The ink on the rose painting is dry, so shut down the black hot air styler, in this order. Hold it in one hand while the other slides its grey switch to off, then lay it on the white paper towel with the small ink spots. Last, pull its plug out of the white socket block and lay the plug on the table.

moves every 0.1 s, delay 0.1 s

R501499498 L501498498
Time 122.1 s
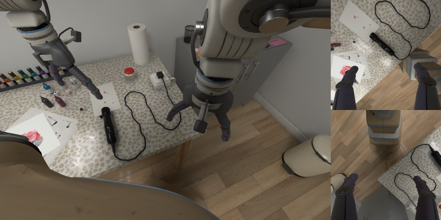C553 R518577294500600500408500539126t500426646i500574647e564499268 L432573325500600500592500461126t500575646i500426647e390488292

L501499500501499500500
L503503504502496497500
L506509511505490493500
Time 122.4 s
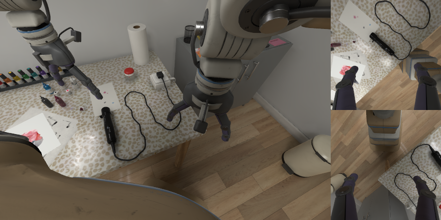C553 R518577294500600500408500539126t500426646i500574647e564499268 L432573325500600500592500462126t500575646i500426647e390488292

L511515519507483488500e484520505
L515520527509475483500e479528505
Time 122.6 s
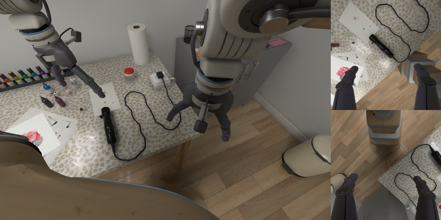C553 R518577294500600500408500539126t500426646i500574647e564499268 L433575328504600503594497467126t500575646i500426647e387490293

L520522534510468477500e475538505
L523524539510459471500e472549504
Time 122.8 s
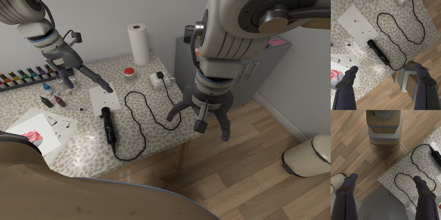C553 R518577294500600500408500539126t500426646i500574647e564499268 L436579333514599510598488482126t500575646i500426647e384495294

L524523542509452466500e472557502
L523522543506444461500e474565500
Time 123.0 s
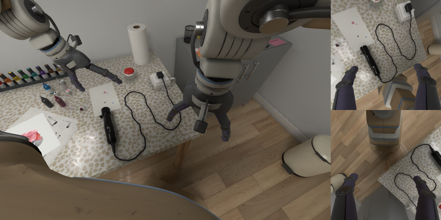C553 R518577294500600500408500539126t500426646i500574647e564499268 L441584342528593522595470507126t500575646i500426647e379504295

L518520540501440457500e479569497
L512521536497437453500e485575494
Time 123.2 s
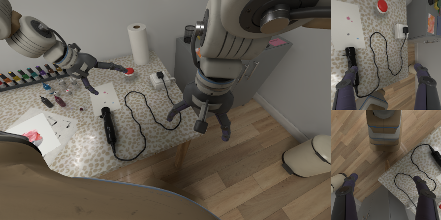C553 R518577294500600500408500539126t500426646i500574647e565499268 L446589351540583538575446538126t500575646i500426647e374516295

L504522529494436453500
L497525519491438454500e499573490
